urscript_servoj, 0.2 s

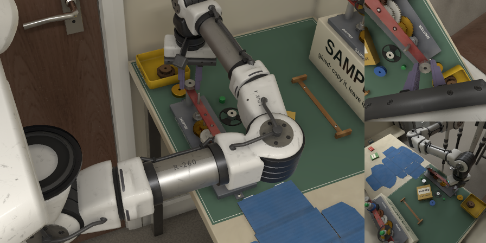R joints 12 92 -82 105 94 -98 -152, 614 313 82, 1 -1 -100, -91 42 -1, 24. Torso joints 578. Base. Camera 246 -487 908, 27 62 -74, 92 -39 1
servoj([0.2173, 1.6045, -1.4247, 1.8401, 1.6358, -1.7080, -2.6460])
rq_move(199)
set_torso([0.578])
set_base([0.000, 0.000, 0.0000])

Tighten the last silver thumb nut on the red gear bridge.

servoj([0.2193, 1.6216, -1.4357, 1.8387, 1.6504, -1.6931, -2.1640])
rq_move(221)
set_torso([0.577])
